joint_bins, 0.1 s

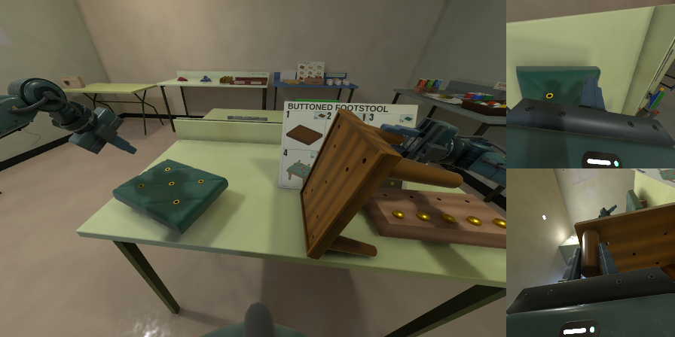R joints 75 69 -74 76 5 79 -4, 497 -294 1038, 9 98 18, 5 18 -98, 30. L joints 95 68 -80 85 -85 73 -98, 568 392 955, 49 -23 -84, 76 -36 54, 0. Torso joints 257. Base. Camera 117 2 1203, 82 2 -57, 3 -100 0

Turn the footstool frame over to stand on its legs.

128 127 128 127 127 129 126 128 128 128 128 128 128 128 128 0 128 128 128 128
